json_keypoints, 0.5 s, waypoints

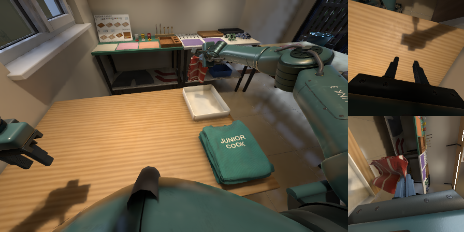R 809 -297 1032, 89 -1 -46, 46 0 89, 3. L 301 305 1009, 0 0 -100, 1 100 0, 38. Base. Head -10 46. Camera 109 -14 1316, 68 -12 -72, -17 -99 0
{"right": {"points": [702.8, -295.9, 1087.0, 804.2, -297.0, 1021.6, 814.8, -296.9, 1042.2]}, "left": {"points": [301.0, 304.8, 1128.7, 301.6, 334.0, 1008.7, 300.9, 275.8, 1008.7]}, "base": [0.0, 0.0, 0.000], "head": [-0.173, 0.805]}

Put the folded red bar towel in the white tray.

{"right": {"points": [671.4, -300.7, 1026.6, 773.6, -301.6, 963.0, 782.7, -301.6, 980.8]}, "left": {"points": [301.1, 302.7, 1128.5, 301.8, 333.1, 1008.8, 301.5, 274.9, 1008.2]}, "base": [-0.6, 0.0, 0.000]}
